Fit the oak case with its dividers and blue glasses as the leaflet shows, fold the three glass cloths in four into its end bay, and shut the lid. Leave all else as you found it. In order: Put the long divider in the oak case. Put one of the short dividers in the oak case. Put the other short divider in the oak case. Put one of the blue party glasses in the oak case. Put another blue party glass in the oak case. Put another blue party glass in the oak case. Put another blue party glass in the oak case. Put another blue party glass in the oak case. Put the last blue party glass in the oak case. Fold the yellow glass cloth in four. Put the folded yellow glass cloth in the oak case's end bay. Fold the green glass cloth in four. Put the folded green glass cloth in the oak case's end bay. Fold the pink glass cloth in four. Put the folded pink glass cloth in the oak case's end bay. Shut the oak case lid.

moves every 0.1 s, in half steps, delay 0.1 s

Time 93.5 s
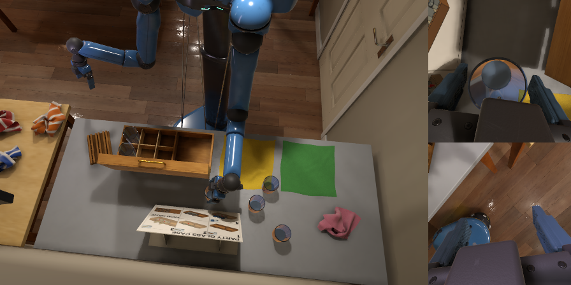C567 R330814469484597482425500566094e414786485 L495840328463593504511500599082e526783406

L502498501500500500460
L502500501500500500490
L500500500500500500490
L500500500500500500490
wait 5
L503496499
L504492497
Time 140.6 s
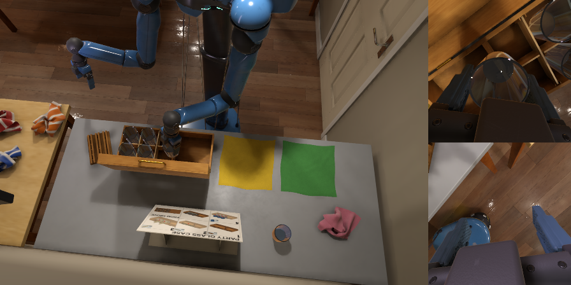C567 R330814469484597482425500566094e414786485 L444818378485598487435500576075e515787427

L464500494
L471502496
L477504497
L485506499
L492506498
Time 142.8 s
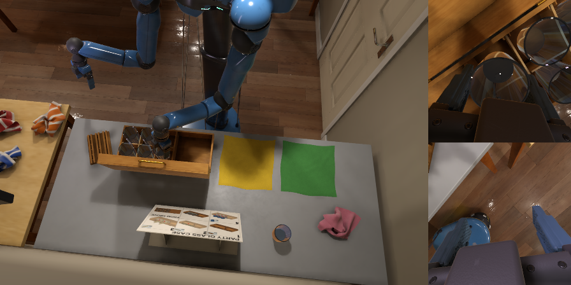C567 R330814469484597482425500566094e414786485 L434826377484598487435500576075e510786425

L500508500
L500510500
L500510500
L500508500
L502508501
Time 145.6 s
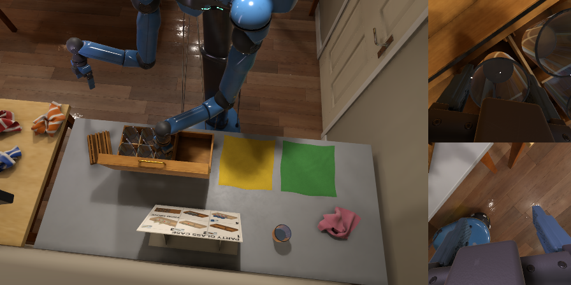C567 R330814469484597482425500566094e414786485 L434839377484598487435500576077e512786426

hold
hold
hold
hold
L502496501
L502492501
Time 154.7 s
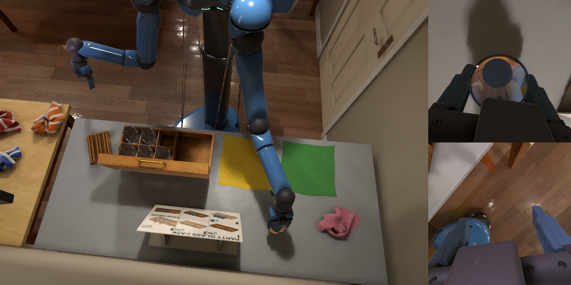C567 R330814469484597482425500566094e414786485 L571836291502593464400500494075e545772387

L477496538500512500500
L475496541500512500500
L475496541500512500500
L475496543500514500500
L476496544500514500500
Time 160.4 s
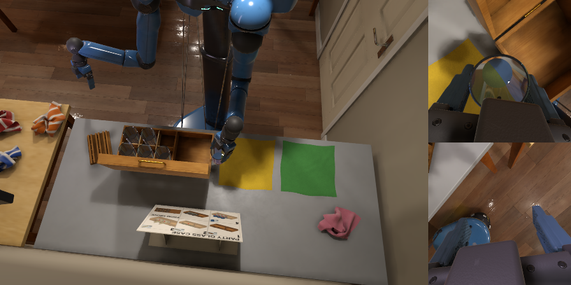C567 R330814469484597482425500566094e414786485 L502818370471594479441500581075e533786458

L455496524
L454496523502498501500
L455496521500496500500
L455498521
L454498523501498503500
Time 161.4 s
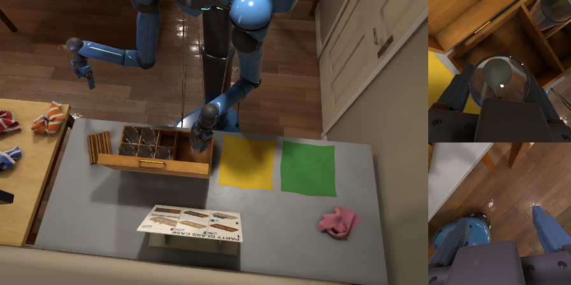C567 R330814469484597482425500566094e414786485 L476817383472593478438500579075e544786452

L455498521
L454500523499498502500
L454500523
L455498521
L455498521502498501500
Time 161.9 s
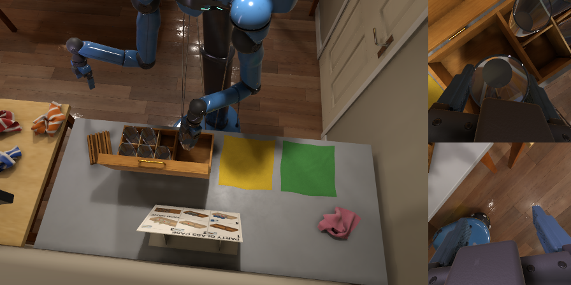C567 R330814469484597482425500566094e414786485 L463817389472593477437500577075e542787445

L454498523
L454498523
L455500521500500500500
L456500519
L455498517
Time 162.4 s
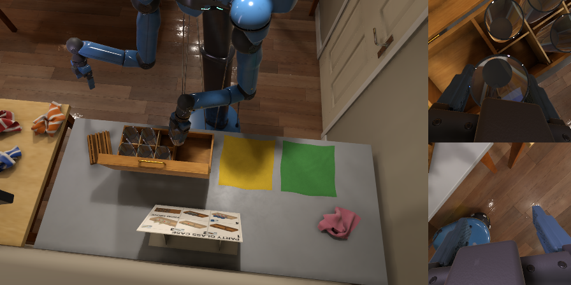C567 R330814469484597482425500566094e414786485 L450818395473593477436500577075e535788439

L458500514
L461500513
L467500512
L473502508
L479504505
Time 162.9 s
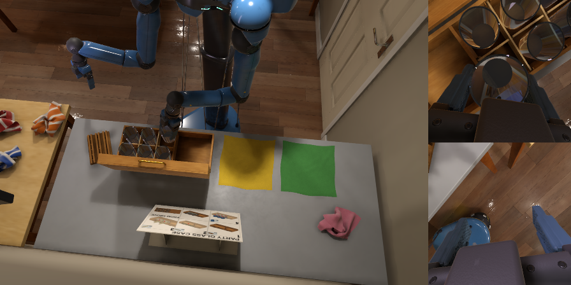C567 R330814469484597482425500566094e414786485 L440818399473593477436500577075e528788436

L486506504
L492506502
L496508503500498500500
L497506501
hold
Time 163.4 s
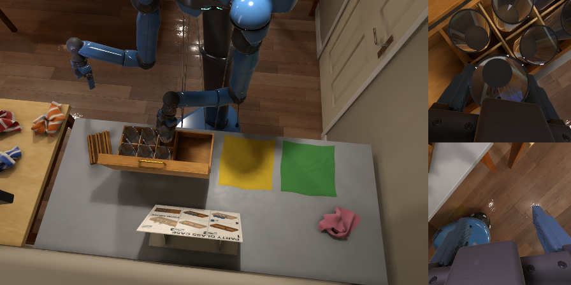C567 R330814469484597482425500566094e414786485 L437820399473593477435500576075e526788435

hold
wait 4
L501502503
L501504503
L500506500
L500508500
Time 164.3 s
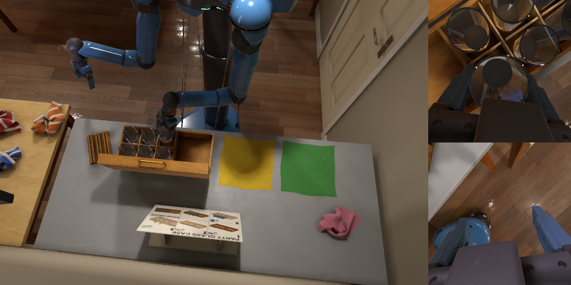C567 R330814469484597482425500566094e414786485 L436821399473593477435500576075e526788435

L500510500
L500510500
L500510500
L502510501
L502508501
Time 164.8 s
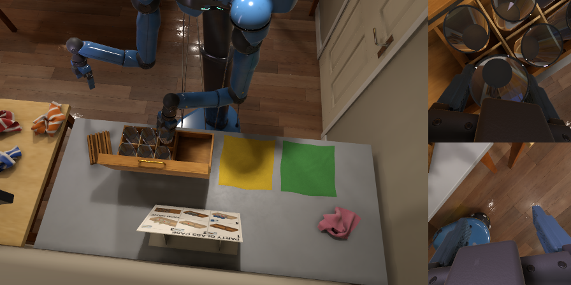C567 R330814469484597482425500566094e414786485 L436825399473593477435500576075e527788436

L500508500
L500510500
L502510501
L502508501
L500510500
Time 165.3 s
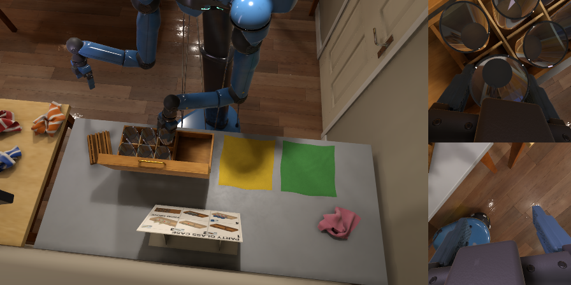C567 R330814469484597482425500566094e414786485 L437828399473593477435500576075e528788436

L500510500
L502508501
L502508501
L500510500
L500510500
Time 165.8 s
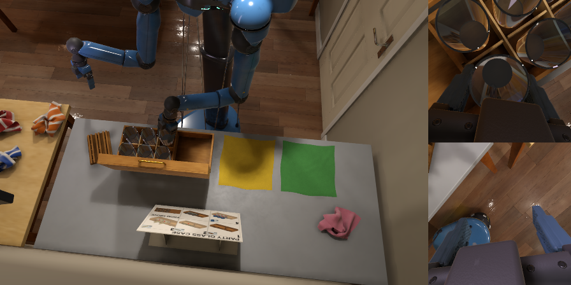C567 R330814469484597482425500566094e414786485 L437831399473593477435500576075e528788436

L502510501
L502510501
L499508502
L499508502
L500510500
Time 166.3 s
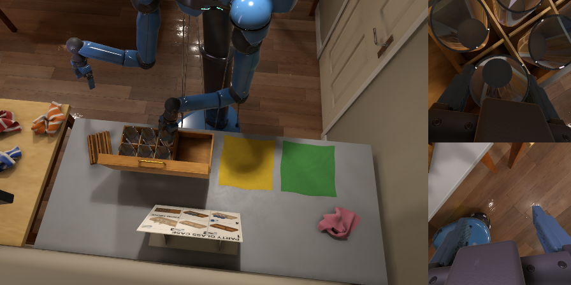C567 R330814469484597482425500566094e414786485 L436834399473593477435500576075e529788436

L502510501
L500508500
L500508500
L500510500
L502508501
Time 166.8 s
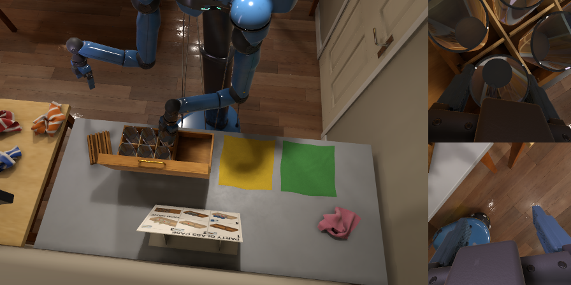C567 R330814469484597482425500566094e414786485 L436837399473593477435500576075e529788436

L500506500
L500504500
hold
hold
L500500500500502500510
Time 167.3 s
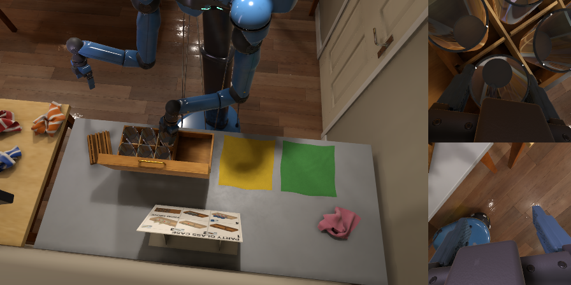C567 R330814469484597482425500566094e414786485 L436838399472593477435500576075e529788436

hold
hold
hold
hold
hold
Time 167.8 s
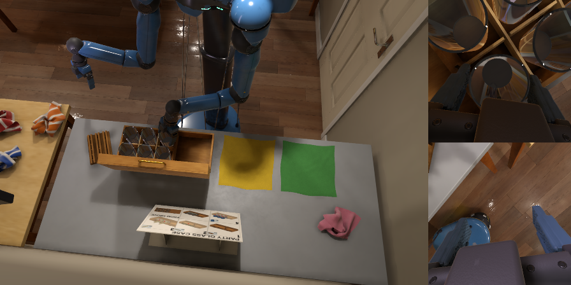C567 R330814469484597482425500566094e414786485 L436838399472593477436500577085e529788436

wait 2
L504488502
L508472507
L513452509
L519442510501500498491
L533452497504506493500
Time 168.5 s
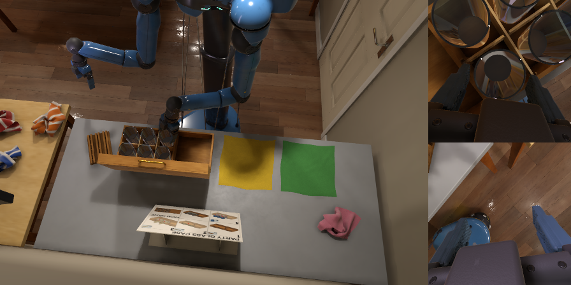C567 R330814469484597482425500566094e414786485 L439829401473593477436500577085e531788437

L546470482507514490480
L555484470509518487500
L556492464510518485486
L546496470507514488500
L530496482505510491500
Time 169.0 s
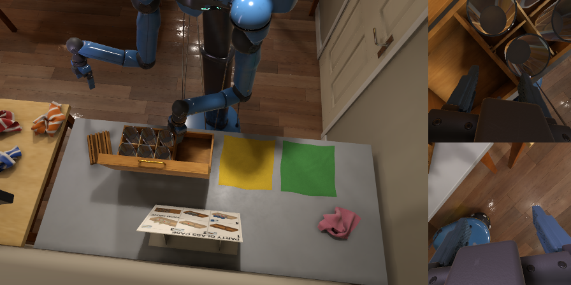C567 R330814469484597482425500566094e414786485 L453824394480597488448500585060e532788438

L515498492
hold
hold
hold
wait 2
L501502498
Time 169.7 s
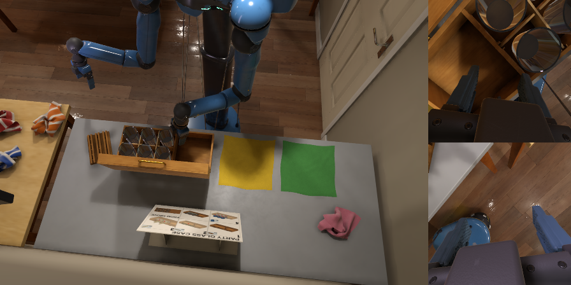C567 R330814469484597482425500566094e414786485 L454824393482598490449500586060e532788438

hold
L500500500
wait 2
B499501501
B498506503
B496512507
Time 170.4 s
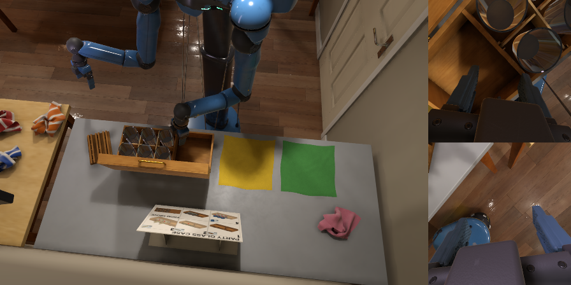C567 R331814469484597482425500566094e415786484 L455824393482598490449500586060e533788438

B493519511
B491525515
B489531518
B487535521
B485539524
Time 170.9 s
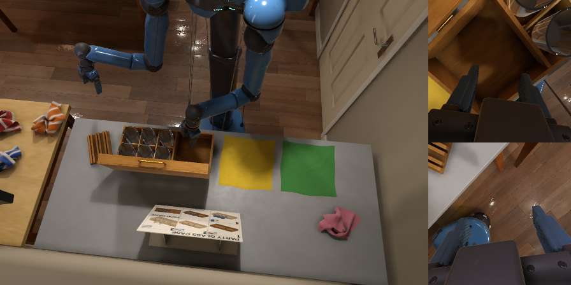C567 R345814459485597481421500562094e430786478 L473824389483598489445500583060e551788439

B483543526
B482546528
B481549530
B481551531
B480552531
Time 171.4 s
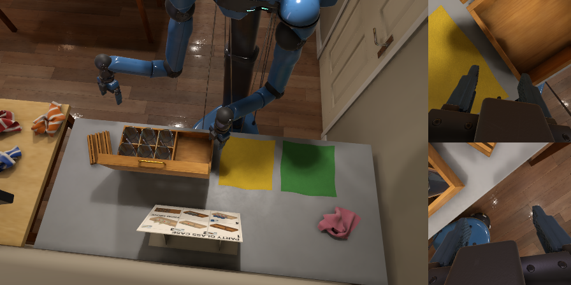C567 R375814441487597479415500553094e458786469 L510824386484598487436500577060e582788443

B480551531
B480550531
B481549530
B482547528
B484543526
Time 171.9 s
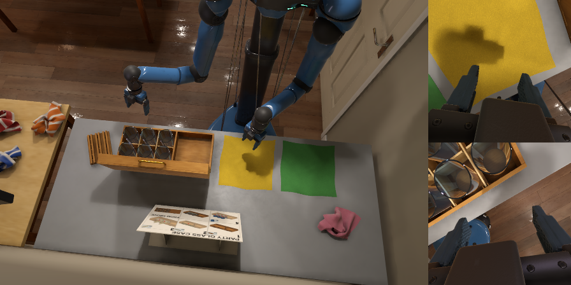C567 R410814426490597478409500543094e489786463 L550824386486598485428500569060e615788452

B485540525
B487536522
B489530518
B491524515
B492519512
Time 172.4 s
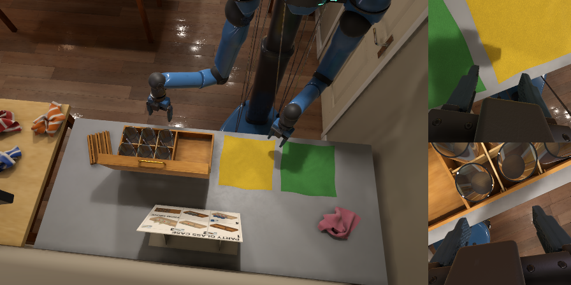C567 R436814417491597477406500535094e510786461 L579824390487598484422500563060e636788460

B495513508
B498507504
hold
hold
hold
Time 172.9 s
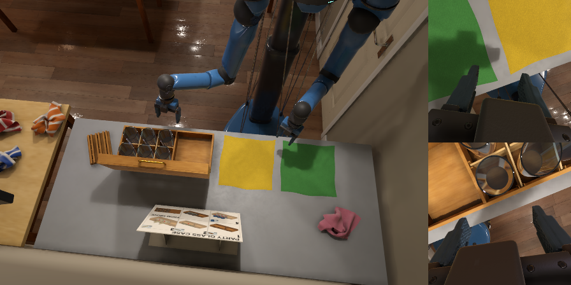C567 R442814415492597477406500533094e514786461 L586824391487598484421500561060e641788462

hold
hold
hold
hold
hold
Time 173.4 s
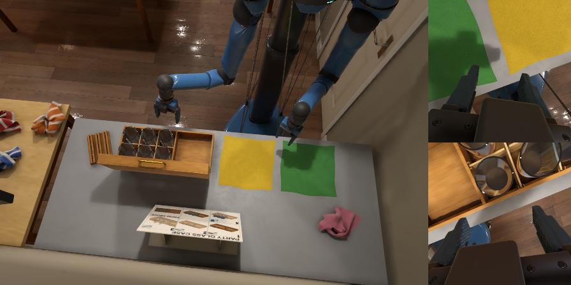C567 R442814415492597477406500533094e514786461 L586824391487598484421500561060e640788462

hold
R500498500 L500498500
R500488500e500488500 L500488500e500488500
R500472500e500472500 L500472500e500472500
R500464500e500462500 L500464500e500462500
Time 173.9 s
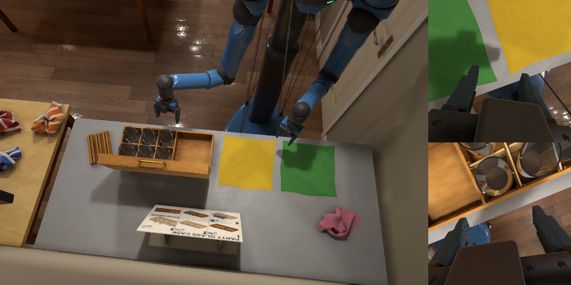C567 R442812415492597477406500533094e514783461 L586822391487598484421500561060e640785461

R502468501e502466501 L502468501e502466501
R502482501e502480501 L502482501e502480501
R500494500 L500494500
hold
hold
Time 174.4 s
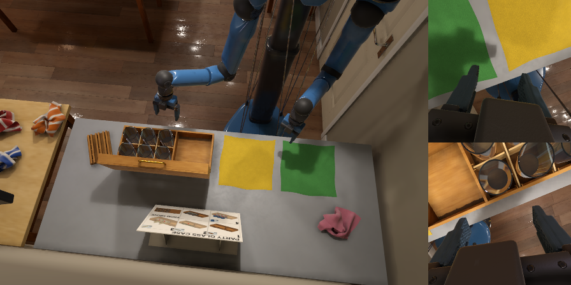C567 R442807415492597477406500533094e514779461 L586817391487598484421500561060e640781462

hold
hold
R503500499500498500500
R505500498500496500500 L498500499500502500500
R512502495500494500500 L496502498501504498500
R518502492502490501496 L496504495501506498497
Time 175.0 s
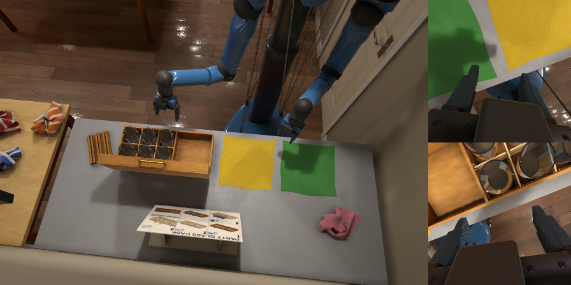C567 R443807415492597477405500531094e515779461 L585817390487598484421500562060e640781461

R526504489502486501500 L496504495501508498500
R532506488503484499493 L494504494501510498500
R538508484503480499500 L492506493501512498497
R543508480502476501493 L490506490502514496497
R551508477502472501500 L488506489504516497500
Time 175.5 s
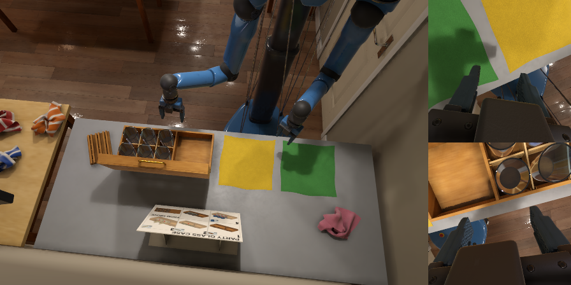C567 R451809411496597478401499516082e519779462 L584819389488598486428501569054e638781458

R556510476503470499496 L488508489504518497500
R560512473504468500500 L487510486502520496500
R563512472504466500495 L487510486502520496495
R564512473503464499500 L487510486503520495500
R564512473503464499495 L487510486503520495500
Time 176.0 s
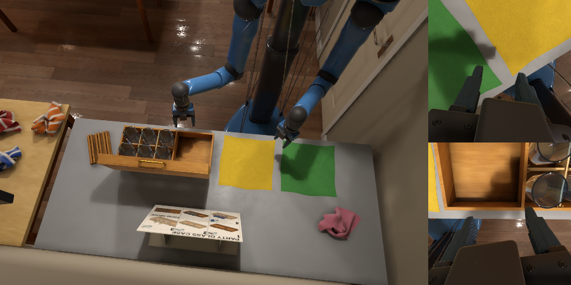C567 R467812404501598481401498485073e525780464 L580821385489599491441501581049e633780452

R564512473504466500500 L484510487502520496500
R563512472504466500495 L486510488502520496495
R563512472503464499500 L487510486502520496500
R563512472503464499496 L487510486503522495500
R562514474504466502500 L485508485503522495500
